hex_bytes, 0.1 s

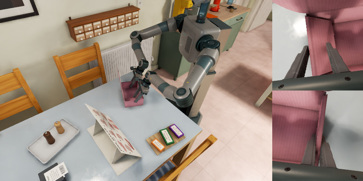R -32 1071 1158, -43 90 -8, -21 -1 98, 9. L 12 1027 949, -43 90 -8, -20 -2 98, 46. Base. Camera 1100, 1 70 71, 100 -2 0

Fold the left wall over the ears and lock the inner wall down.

800800800800800800FFA7DC7FD84D85A7F982EA4C800800800
